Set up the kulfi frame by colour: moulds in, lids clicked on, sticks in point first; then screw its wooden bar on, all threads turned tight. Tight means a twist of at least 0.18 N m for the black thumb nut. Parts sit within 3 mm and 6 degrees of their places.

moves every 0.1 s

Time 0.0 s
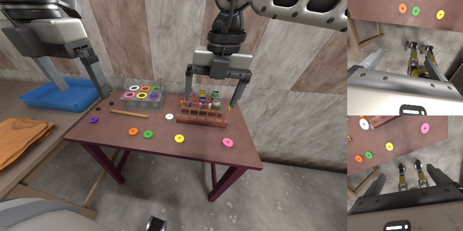C543 R524550317500600500596500473110e585506279 L448537308500600500596500473110e387497272

hold
R500497500 L500497500
R500490500e500491500 L500490500e500491500
R500482500e500482500 L500482500e500482500
R500477500e500478500 L500478500e500478500
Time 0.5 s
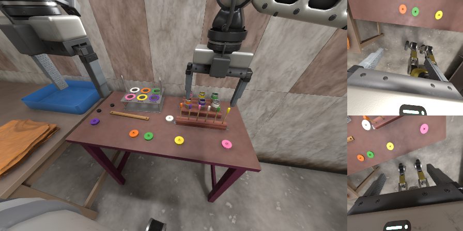C543 R524550317500600500596500473110e585506279 L448537308500600500596500473110e387497272

R500477500e500478500 L500477500e500478500
R500480500e500479500 L500479500e500479500
R500486500e501483500 L500486500e499483500
hold
hold
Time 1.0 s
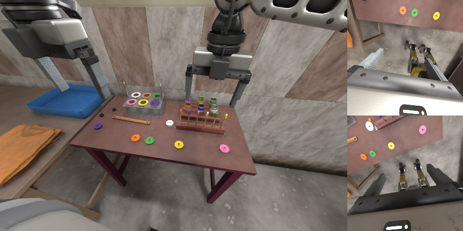C543 R524551317500600500596500473110e585506279 L448538308500600500596500473110e386497272

hold
hold
hold
R510503493500501500500
R521506486500502500500
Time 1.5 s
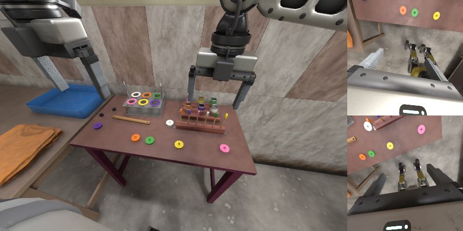C543 R528551315500600500596500472110e587507278 L448537308500600500596500473110e387497272

R532509478500504500500
R540512472500505500500
R543513470500505500500
R543513470499505500500e539509465
R543513470499505500500e536509461
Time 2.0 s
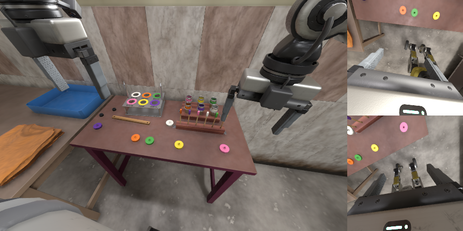C543 R550558300500600500593500463110e608512263 L448537308500600500596500473110e386497272

R543513470500505500500
R543513470500505500500
R543513471499505499500
R543513470499505499500
R543513470499505500500
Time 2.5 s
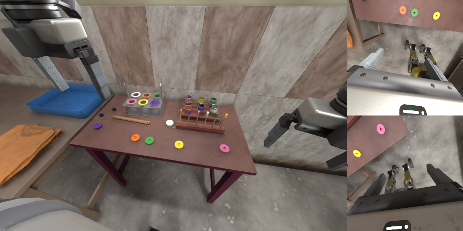C543 R574565283500600500589500454110e625521237 L448537308500600500596500473110e387497272

R544513470500505500500
R544513470500505500500
R543513470499505499500
R543513471499505499500
R543513471500505500500
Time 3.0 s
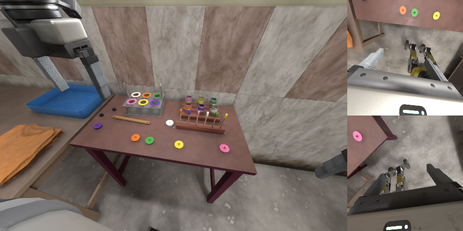C543 R598573267500600500584500446110e627531205 L448537308500600500596500473110e387497272

R541512471500505500500
R534510476500504499500
R525507484500503499500e491509477 Le500500500
R513504492
R504501498
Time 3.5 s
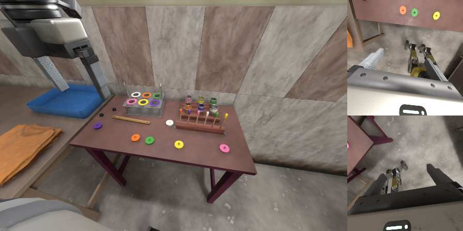C543 R612577257500600501581501441110e622536187 L448537308500600500596500473110e386497272

hold
hold
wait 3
L498500501500498500500
L495501501500495499500
L493501502500493498500e495505495
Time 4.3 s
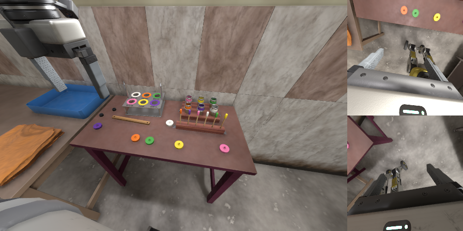C543 R612577257500600500581500441110e622536187 L446538308501600500597499478110e386498272

L492502503501492498500e495504493
L491502503501490498500e493507492
L489503503500487497500e492510492
L487505504500486496500e491513491
L487506504499485496500e491515492
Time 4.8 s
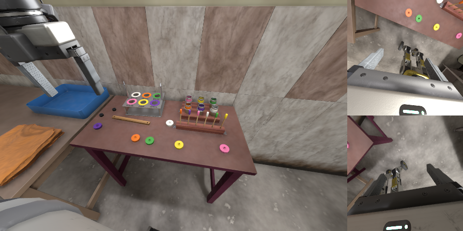C543 R612577257500600500581500441110e622535187 L440540310507600501600493500110e382503268

L488508503499484496500e491517493
L489509504498484495500e491518494
L490510504498484495500e492520496
L492512504497483495500e493521497
L495514504496483494500e494522499
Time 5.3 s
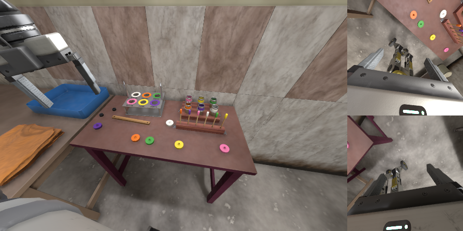C543 R612577257500600500581500441110e622536187 L435545312517599500593484532110e377514265

L497515505496484494500e496523502
L501516506496485495500e497525506
L504516506495486496500e499523509
L508515505494488497500e501520512
L511515506494489497500e503519516
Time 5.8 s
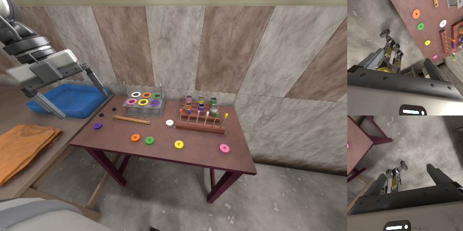C543 R612577257500600500581500441110e622535187 L437554315526597496579481558110e376527269

L513514506495490498500e505518517
L515512506495491500500
L517511506496491501500e510519525
L518510507497492502500e508503519
L517507506497493504500
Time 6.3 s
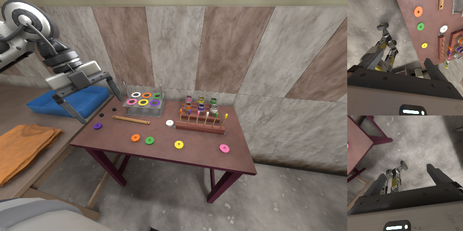C543 R612577257500600500581500441110e622536187 L446561319525597493569487572110e380537280

L516506505498494505500e510498521
R500500500 L516506505499494505500e507486515
Re501498499 L514503505500494506500e509485514
L512503505500494506500e510489516
Re501502501 L510503505501494507500e510490515
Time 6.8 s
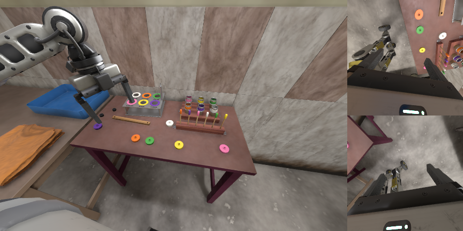C543 R612578257500600500581500441110e622535187 L454564322515599494561496579110e386533290

L508502505501495507500e509489512
L506500504502495506500e510491511
L504500504502496506500e507490508
L503500504502496505500e507491507
L502499503502496504500e504492504
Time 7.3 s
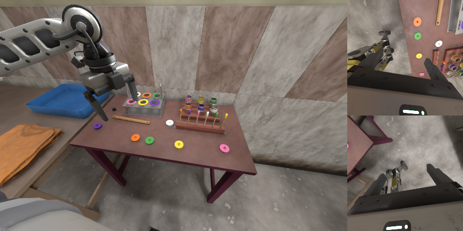C543 R612577257500600500581500441110e622536187 L456563324505600498554500584110e391527296

L502499502502497504500
L501499502
L500500501501499502500
hold
hold
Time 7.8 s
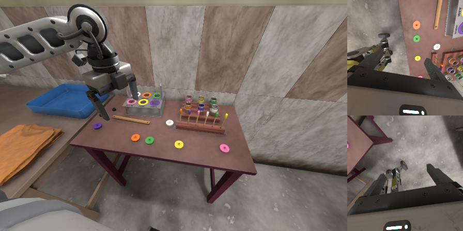C543 R612577257500600500581500441110e622536187 L457563325500600500551500586110e393525297

hold
B500500505
B500500517
B500500534
R499500501 B500500548
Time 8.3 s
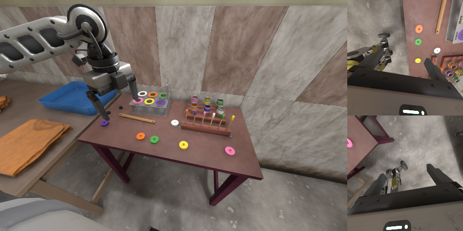C543 R612577257500600500581500441110e621536184 L457563325500600500551500586110e394525299

B500500559
R500500501 L499500500 B500500565
B500500567
B500500563
B500500555
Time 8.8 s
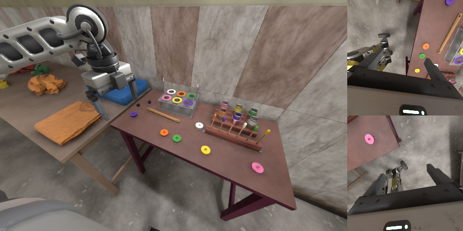C543 R612577257500600500581500441110e622535185 L457563325500600500551500586110e394525299

B500500544
B500500529
R500500499 L501500500 B501500512
R501500498 B507500494
R501500499 L501500501 B519500478
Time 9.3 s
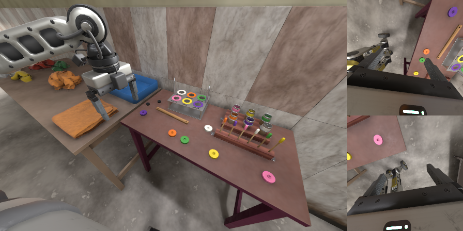C542 R612577257500600501581500441110e623536188 L457563325500600500551500586110e392525296

B533499464
R501501502 L502502503 B545498452
B553497444
B558497440
L501500500 B557497440
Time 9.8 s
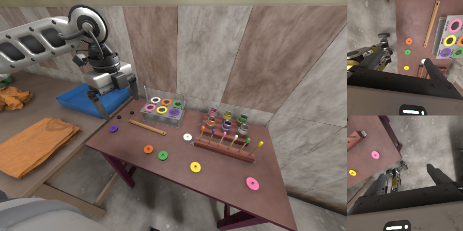C543 R612577257500600501581500441110e622536186 L457563325500600500551500586110e390525292

B553497444
L500499499 B545498452
B534499463
B520499478
B506499490
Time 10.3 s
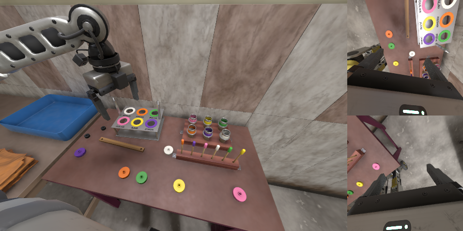C543 R612577257500600500581500441110e622535186 L457563325500600500551501586110e393525297

R499499499500500500500 L498499498 B499500486
L499499498 B498500470
R500500500 B499500455
B500500449
B501500454
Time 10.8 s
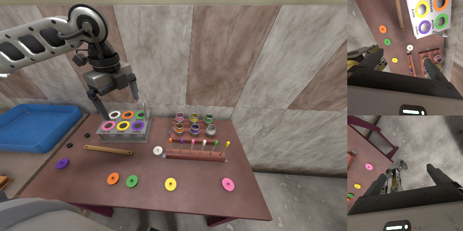C543 R612577257500600500581500441110e623536189 L457563325500600500551500586110e391525296

B501500469
B501500487
R500500501 L499500500
L499500500
hold
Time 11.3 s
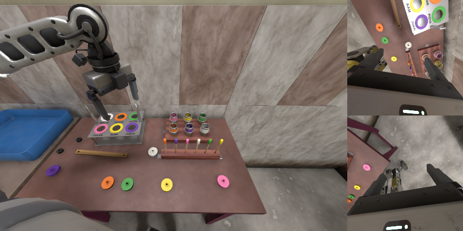C543 R612577257500600500581500441110e622535187 L457563325500600500551500586110e393525297

hold
L506506506500500500496
L513513513500500500489
L520521521500499500500
L525526527500499499492
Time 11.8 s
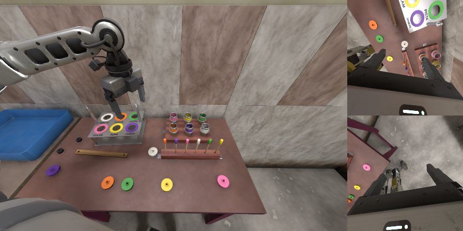C543 R612577257500600500581500441110e622535187 L464570332500600500551500586091e397526302

L527528529500499500500
L527529529500499500492
L528529529
L528529529501499500492
L528528530501498500500
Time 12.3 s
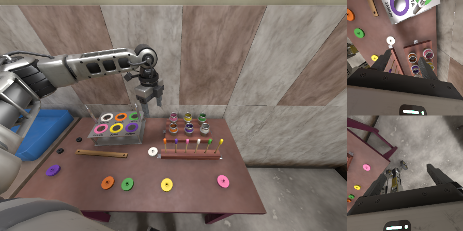C543 R612577257500600500581500441110e622535187 L477584346500600499549501587075e413532314

L527528530501499499493
L527529529501499499500
L528529529501499500492
L528528529500499500500
L527527529500499500496
